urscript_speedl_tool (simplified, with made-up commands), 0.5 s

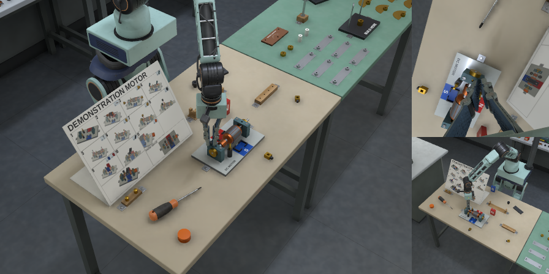R 19 1213 1206, 0 100 1, -100 0 -2, 8. Base. Camera 1301, 0 71 71, 100 0 0

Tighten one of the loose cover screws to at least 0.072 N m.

speedl(in_tool([0.000, -0.001, 0.000, 0.00, 0.01, 2.20]), a=5)
rq_move(255)
set_base([0.000, 0.000, 0.000])
